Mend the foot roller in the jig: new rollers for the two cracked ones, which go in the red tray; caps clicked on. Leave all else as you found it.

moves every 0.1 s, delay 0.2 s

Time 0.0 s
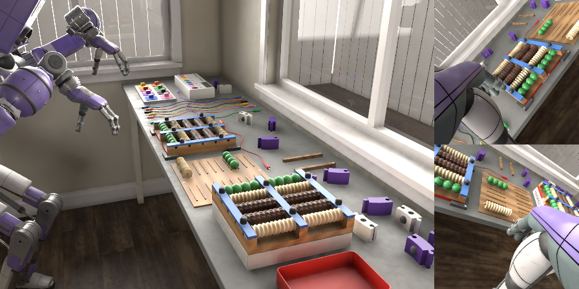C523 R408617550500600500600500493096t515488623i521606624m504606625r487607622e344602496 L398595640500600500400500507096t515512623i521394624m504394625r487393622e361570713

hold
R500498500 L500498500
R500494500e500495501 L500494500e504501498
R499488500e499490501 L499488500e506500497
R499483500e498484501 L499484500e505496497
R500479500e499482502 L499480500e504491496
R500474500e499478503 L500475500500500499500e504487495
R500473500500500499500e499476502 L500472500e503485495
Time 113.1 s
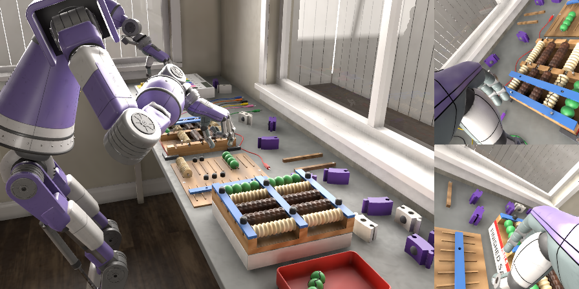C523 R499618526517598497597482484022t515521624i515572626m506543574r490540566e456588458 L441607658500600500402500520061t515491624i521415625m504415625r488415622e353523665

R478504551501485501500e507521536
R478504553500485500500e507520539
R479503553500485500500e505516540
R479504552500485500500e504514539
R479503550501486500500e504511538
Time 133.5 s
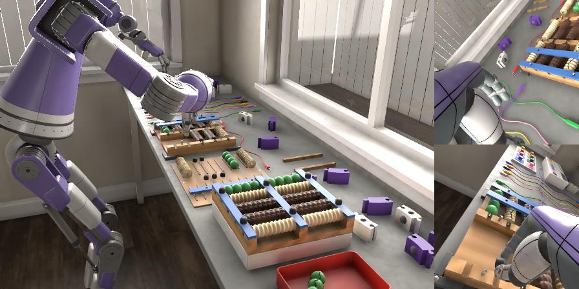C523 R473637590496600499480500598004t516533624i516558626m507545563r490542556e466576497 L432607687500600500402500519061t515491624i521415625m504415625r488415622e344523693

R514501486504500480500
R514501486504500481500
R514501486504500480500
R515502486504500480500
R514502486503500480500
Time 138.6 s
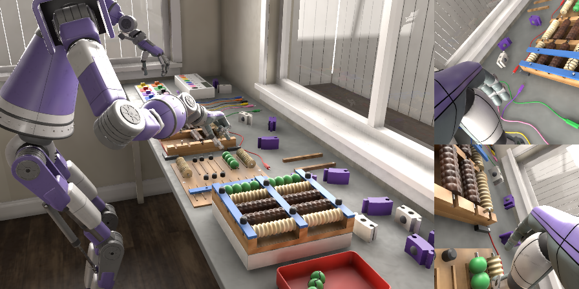C523 R506638573547588499545477586027t515518625i515576626m506544574r490540565e441591485 L432607686500600500402500519061t515491624i521415625m504415625r488415622e344523693

R515500497507517508500
R515499496507516507500
R515499496507516507500
R515500496507516508500
R515501496507516508500
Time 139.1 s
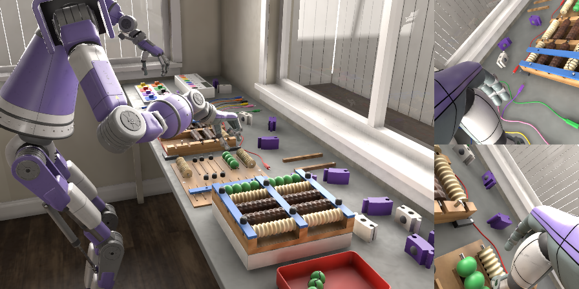C523 R513638571535594498569475568027t515518625i515576626m506544574r490540565e441596491 L432607687500600500402500519061t515491624i521415625m504415625r488415622e344523693

R515501496508516508500
R513503496508516508500
R511504497507516507500
R509506498506514506500
R507510498503509504500
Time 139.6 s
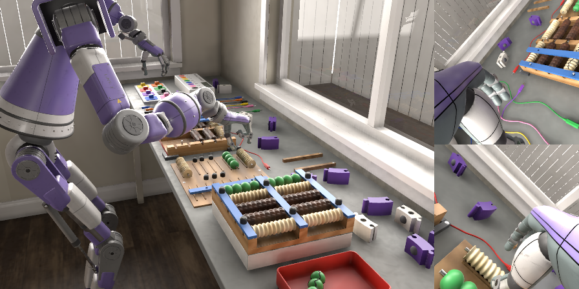C523 R520639569520598504590480539027t515518625i515576626m506544574r490540565e442601499 L432607687500600500402500519061t515491624i521415625m504415625r488415622e344523693

R505513498e502501504
R503509499
hold
hold
hold
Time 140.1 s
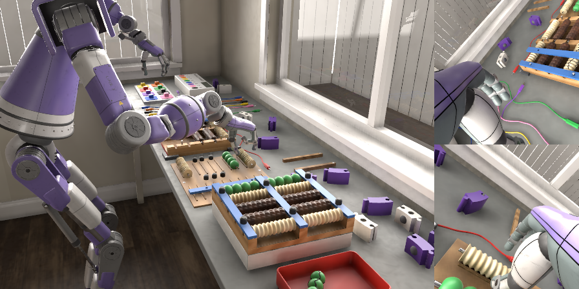C523 R522643569516599505593483531027t515518625i515576626m506544574r490540565e442602501 L432607686500600500402500519061t515491624i521415625m504415625r488415622e344523693

R501510500t500506500i500493500
R501519500
R501519500t500506500i500493500
R500512499t500505500i500493500
R500507500t500505500i500493500
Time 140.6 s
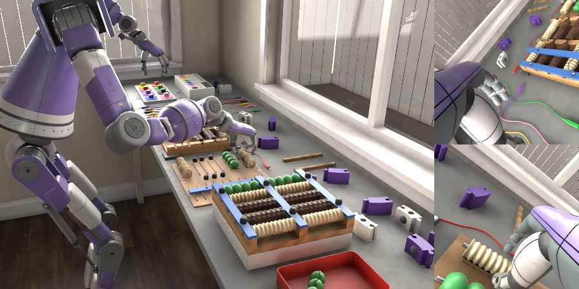C523 R522649569516599505593483532018t515523625i515570626m506544574r490540565e441603502 L432607687500600500402500519061t515491624i521415625m504415625r488415622e344523693

Rt500505500i500492500
Rt500504499i500494498
Rt501510497i502488496m500500498r500501498
Rt502517495i503482494m500500497r500500497
R500498500t502519494i503482494
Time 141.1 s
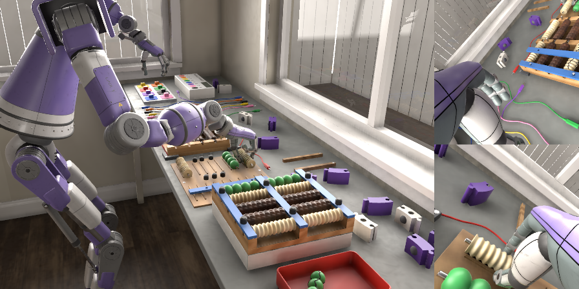C523 R523650569516598505593483532014t515525625i515565626m506544574r490540565e441603503 L432607687500600500402500519061t515491624i521415625m504415625r488415622e344523693

R500490500m500500497r500500497
R500478500i503482494m500500497r500500497
R499464501m500500497
R495455503m500500497r500500497
R481461512
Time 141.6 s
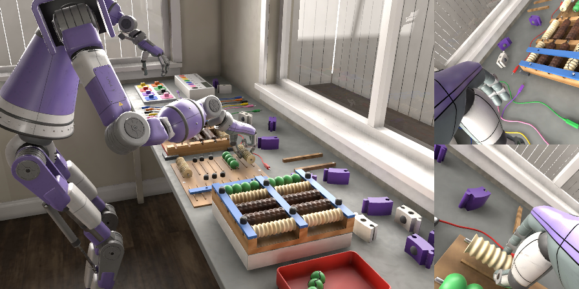C523 R522643569517598505593483532012t515527624i516564626m506544569r490540560e442602501 L432607687500600500402500519061t515491624i521415625m504415625r488415622e344523693

R466476521t501518495m500500497r500501497
R457490527e488511509
R454496530m500500497e485513513
R455500530t502518495m500500497r500501499e483514516
R454500530e481515519
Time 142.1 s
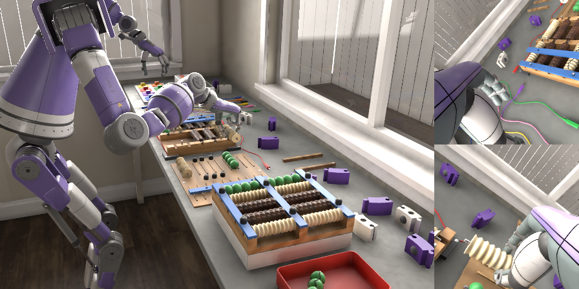C523 R506631579517598505593482532012t514527624i516564626m506544565r490541557e439605504 L432607687500600500402500519061t515491624i521415625m504415625r488415622e344523693

R452501530e480515521
R453500530m500501499r499501499e480515523
R453501531e479514525
R456502529e479511524
R462509525e479508518
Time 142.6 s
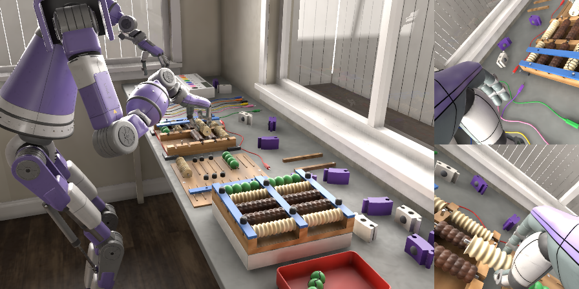C523 R482631594517598505593482532013t515527624i516564626m506545562r490543556e428612515 L432607687500600500402500519061t515491624i521415625m504415625r488415622e344523693

R472517518e482506510
R483522511
R493519504
R499512501
Rt503518495
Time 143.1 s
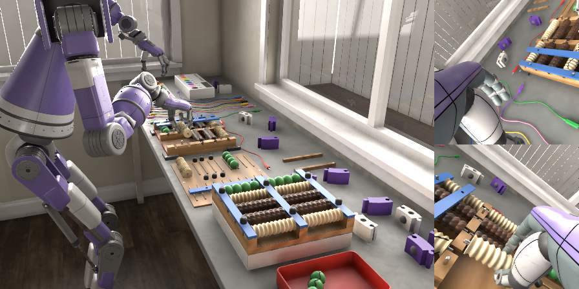C523 R469639602517598505593483532013t515527624i516564626m506545562r489543555e420615520 L432607687500600500402500519061t515491624i521415625m504415625r488415622e344523693

hold
hold
R500502500501502500500
R501505500501503500500
R501507500
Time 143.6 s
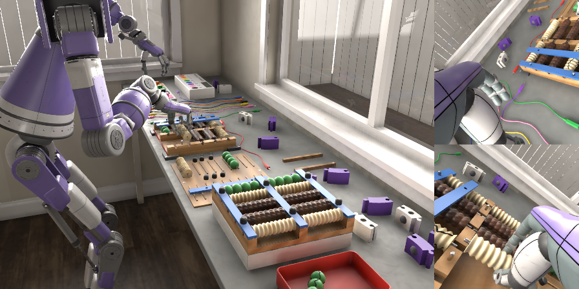C523 R469640602517598505594483531013t515526624i516564626m506545562r489543555e420615520 L432607687500600500402500519061t515491624i521415625m504415625r488415622e344523693

R501507500500501500500
R501508500
R500508500
R500508500
R500507500
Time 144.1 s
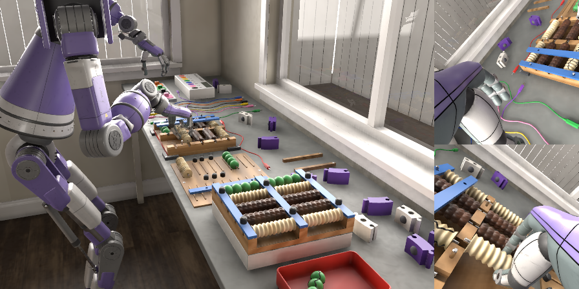C523 R469644602517598506594483529013t516526624i516564626m506545562r489543555e418615520 L432607687500600500402500519061t515491624i521415625m504415625r488415622e344523693

R500505500
hold
hold
R500500500500501500500t502513497i501486496
Rt500505499i500495499
Rt500499500i500501500
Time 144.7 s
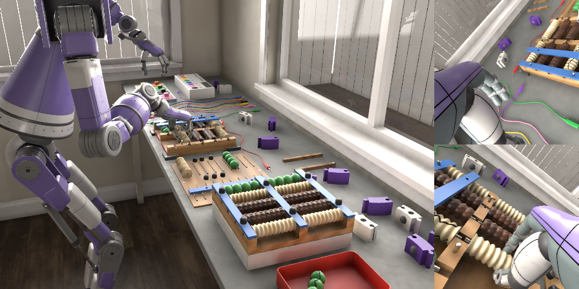C523 R469646602517598506594482529013t515526624i516564626m506545562r489543555e418615520 L432607687500600500402500519061t515491624i521415625m504415625r488415622e344523693

Ri501501500
R500499500t501498500i501502500
R500497500i500502500
R500489500t500495500i500507500m500499502r500499502
R501480499t500493500i500509500m500499506r500499505
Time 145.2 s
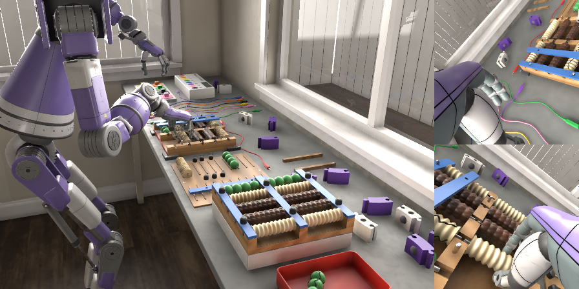C523 R469646602517598505594482528017t515524624i516567626m506545562r489543555e418615520 L432607687500600500402500519061t515491624i521415625m504415625r488415622e344523693

R506469495t499495500i499507499m500500507r501497506e511499501
R513464489t500498500m500500506r501498506e517497498
R524474478m500500506r500499505e520494486
R534488469500499500500r500500504
R539498464500498500500m500500503
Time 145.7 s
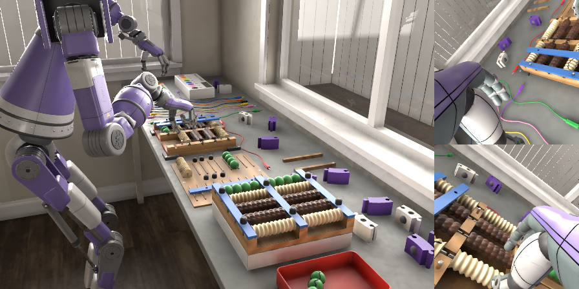C523 R473633599517598506594482528027t515518624i515575625m506544570r490540562e423614519 L432607687500600500402500519061t515491624i521415625m504415625r488415622e344523693

R540499463
R540500463500499500500r500500501
R540500463500499500500
R540501463499498500500
R538504464e515480471
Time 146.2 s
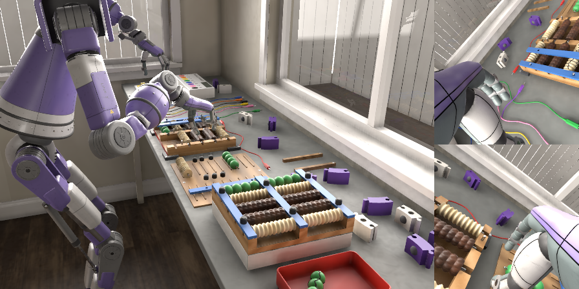C523 R493632581516598506594483530027t515518624i515576625m506544574r490540566e432607502 L432607687500600500402500519061t515491624i521415625m504415625r488415622e344523693

R532516470
R523527478500499500500
R511529489
R504523496
R500513500
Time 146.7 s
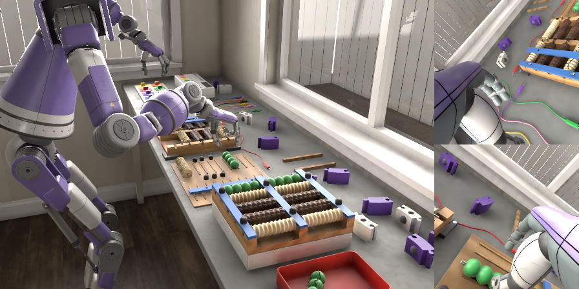C523 R509639566516599506593483533027t515518624i515576625m506544574r490540566e435601493 L432607686500600500402500519061t515491624i521415625m504415625r488415622e344523693

hold
hold
hold
R499509500t500505500i500496500
R499517500500501500500
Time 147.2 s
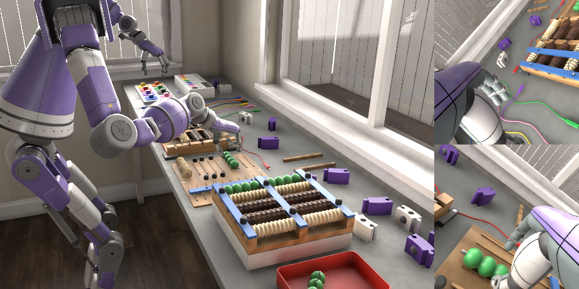C523 R509644566516599506593483533027t515518624i515576625m506544574r490540566e434602494 L432607687500600500402500519061t515491624i521415625m504415625r488415622e344523693

R499518500i500496500
R500513500t500504500i500496500
Rt500504500i500496500
R500503500i500496500
R500500500t500504500i500496500
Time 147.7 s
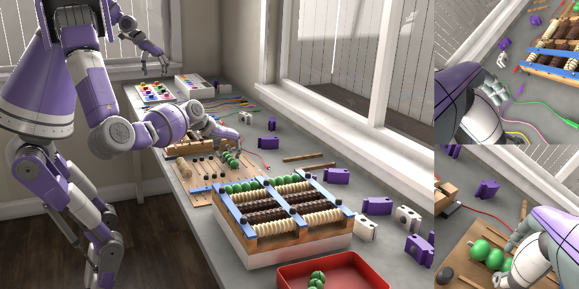C523 R509650566516599505593483532018t515524624i515571625m506544574r490540566e432603496 L432607687500600500402500519061t515491624i521415625m504415625r488415622e344523693

Rt500504500i500496500
Rt500504500i500496500
Rt500504500i500496500
Rt499504500i500496500
Rt499500500i500499500
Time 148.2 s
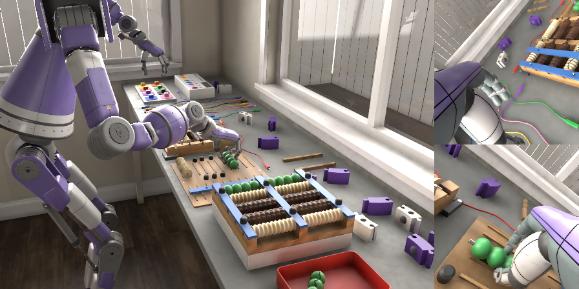C523 R509650566516599505593483532009t516530625i515565625m506544574r490540566e432603496 L432607687500600500402500519061t515491624i521415625m504415625r488415622e344523693

Rt500506498i501494498r500500499
R500499500t501512496i502488496m500500497r500500497
R500490500t502517494i502484494
R500478500i502485495m500500497r500500497
R499465501i502485495m500500497r500500497
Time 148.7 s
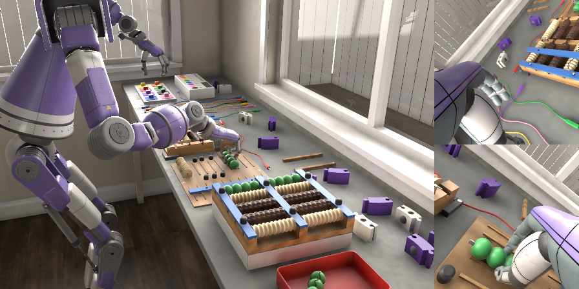C523 R509649566516599505593483532007t515532624i516563625m506544572r490540564e432603495 L432607687500600500402500519061t515491624i521415625m504415625r488415622e344523693

R495457503m500500497
R483461512m500500497r500500497e505497499
R468476521500500500500m500500497r500501497e497505507
R458488528
R455497530m500500497r500501498
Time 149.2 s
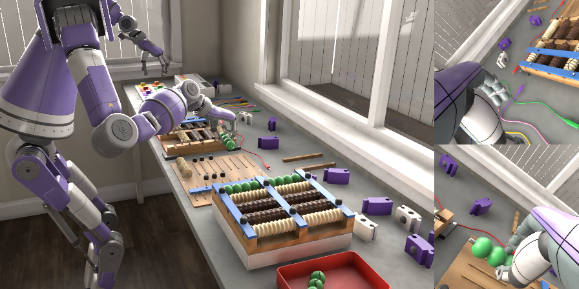C523 R500631572517598506593482532006t515532624i515563625m507544567r490541559e434602495 L432607687500600500402500519061t515491624i521415625m504415625r488415622e344523693

R454500531
R454500531m500500497r500501498
R454500530
R454500530e479514526
R455501530e480512526
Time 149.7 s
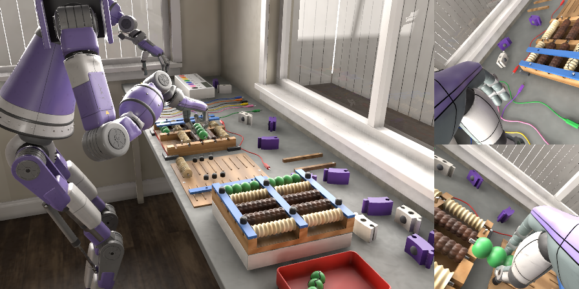C523 R476631587517598506593482532006t515532624i515563625m507544563r490542556e424611506 L432607687500600500402500519061t515491624i521415625m504415625r488415622e344523693

R457503529e478510526
R463510525m500501500r500501499e478507520
R472517519e482504512
R484521510
R494519504
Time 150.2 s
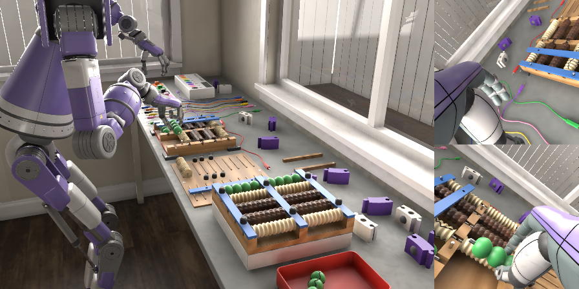C523 R459635598517598505593482532007t515532624i515563625m507545563r490543555e413615517 L432607687500600500402500519061t515491624i521415625m504415625r488415622e344523693

R499512501
R500504500
hold
hold
R500503500
R500506500500499500500
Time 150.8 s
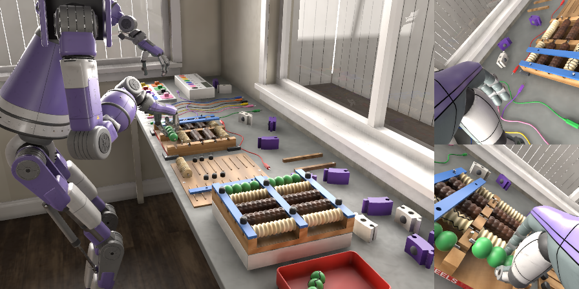C523 R457640599517598506593483532007t515532624i515563625m507545563r490543555e411615516 L432607687500600500402500519061t515491624i521415625m504415625r488415622e344523693

R499507500
R499507501
R500508500
R500508500
R500508500
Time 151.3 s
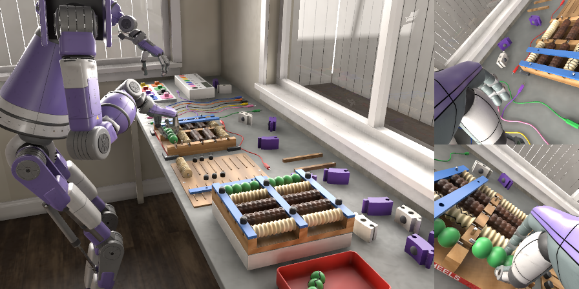C523 R457643599517598506593483533007t515532624i515563625m507545563r490543555e411615515 L432607687500600500402500519061t515491624i521415625m504415625r488415622e344523693

R500508500
hold
hold
hold
R500500500500501500500t500508498i501492498
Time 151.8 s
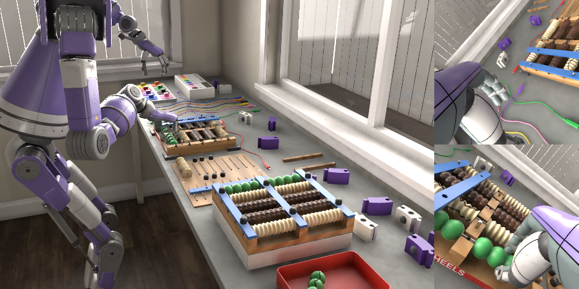C523 R457646599516598506593483533007t515532624i515563625m507545563r490543555e411615515 L432607687500600500402500519061t515491624i521415625m504415625r488415622e344523693

Rt501500500i500499500
Rt500499500i500501500
R500499500t500499500i500501500
Rt500498500i500502500
R500497500t500498500i500503500
R500488500t500489500i500509500m500498503r500498504
